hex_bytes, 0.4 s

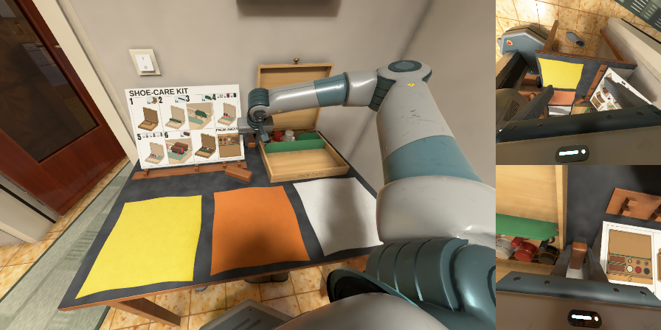R 16 417 626, -8 87 49, -99 0 -16, 35. L -525 177 231, 45 87 22, -45 0 89, 128. Head -26 41. Camera 459, 0 66 75, 100 0 0

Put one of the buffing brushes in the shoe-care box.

A2A80C6B5800800800CB38017FF800800800800000800800
